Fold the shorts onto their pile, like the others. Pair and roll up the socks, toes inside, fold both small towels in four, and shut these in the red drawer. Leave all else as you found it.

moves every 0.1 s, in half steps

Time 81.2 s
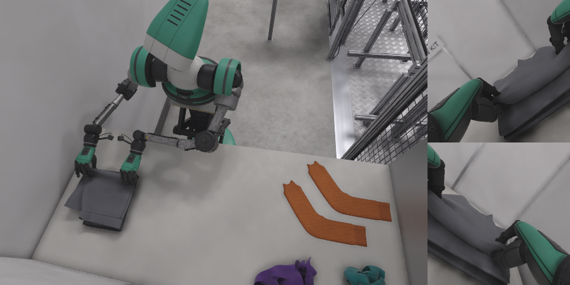C560 R329763361492584446488445417003t517534624i522553626m509552626r488548622l473586610e354754487 L377763352484584449524554581000t521455623i523437628m502445626r487452621l472451609e476730381

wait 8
R500510503i497477489 L498504504
R500506503t501529487i498484493m496492495r499505501l500497500 L498502504t498479489i497523491m502507496r500496501l499495501
R498504501t499508496i499502498m496505499r500511500l499494500 L498498501t495501498i498505496m502494498r500485501l499488501
R498502501t498491500i499515500m496517500r499520501l499493500 L498496501t494520502i499494498m501488499r500481501l499481501
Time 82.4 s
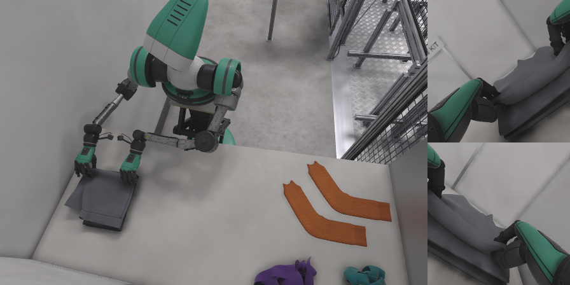C560 R329763361492584447488446417005t517535624i526554626m506555626r487552622l472582610e354754487 L377763352484585449525553581001t521456622i522437627m503443626r487447622l471445610e476730381

R498498501t497487500i496515499m498516499r499518500l500492499 L500494500t494523502i499491498m501486500r500482499l501481499
R500492500t498485501i497517498m498516499r501511499 L500494500t495522501i500490499m501487500r500489499l502488499
R500492500t499489501i498509499m500506500r501506499 L502494499t497514500i500495499m500494500l502494499
R501494502t500496500i499503500m500501500l500499500 L501496502t498511500i500499500
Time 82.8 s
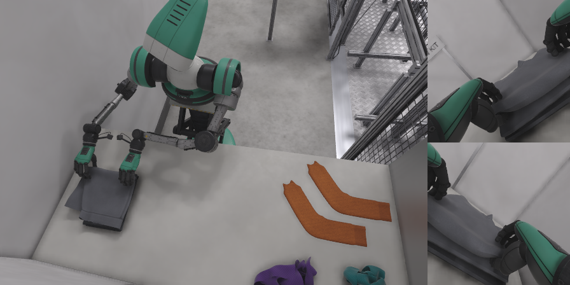C560 R329762362492585447488447416037t514521624i520573625m504573625r488570622l472574609e353754487 L377761353484585449525553581035t515477623i521428625m504427625r487429621l473427609e476730381

R500494503t501500500 L501496502m500501500l500499500
R501494504t501503500r500501500 L501496504t499506501i500501501
R502494506i501499500 L501496507
R502494509 L504496510t500502501
